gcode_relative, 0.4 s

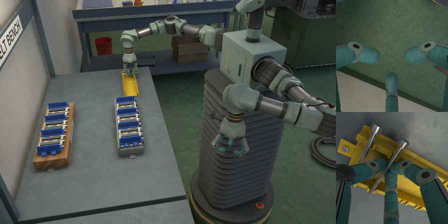R 484 -595 35, 0 0 -100, 17 99 0, 4, tips 0 -17 147, 6 2 147, -6 2 147. L 360 418 193, 0 1 -100, -58 -81 -1, 36, tips 0 26 132, 23 -13 132, -22 -13 132. Base. Camera 847 1095 942, -28 -77 -58, -94 35 -1

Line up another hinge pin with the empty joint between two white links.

T1 G91 G1 X-1.3 Y8.7 Z22.7 A0.0 B0.0 C0.0 S0.0
T1 M100 (middle) -1.2 0.0 1.2
T2 G91 G1 X0.0 Y0.0 Z0.0 A0.0 B0.0 C0.0 S35.8
